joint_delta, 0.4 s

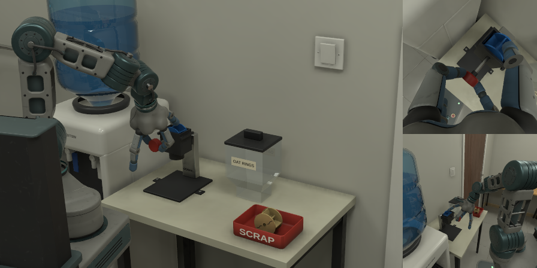R joints -53 118 -5 129 -39 43 72, 428 -55 957, 46 11 -88, -25 -94 -24, 29, tips 0 -24 156, 98 0 156, 0 24 157, -98 0 156. Torso joints 535. Camera -1155 -788 1659, 87 33 -36, 34 -94 -4

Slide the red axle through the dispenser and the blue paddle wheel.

R507476512486505495512485t500525486i500500500m500458469r501500500
